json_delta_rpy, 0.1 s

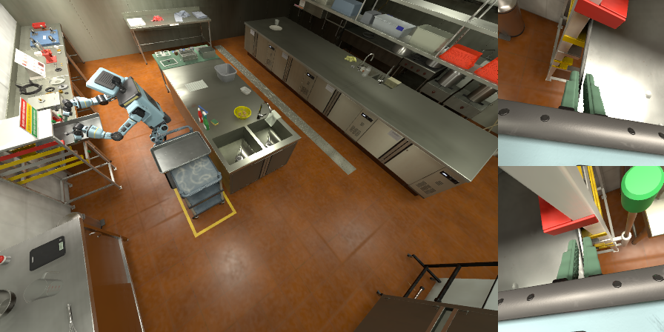R 782 -193 1027, 61 18 -77, 1 -98 -22, 9. L 719 187 1028, 62 -16 -77, 0 -98 21, 9. Base. Camera -93 2088 2506, -35 -42 -84, -84 54 8

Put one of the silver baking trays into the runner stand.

{"right": {"grip": 0.28}, "left": {"position": {"x": 0.3, "y": -0.6, "z": -0.1}, "grip": 0.00}}
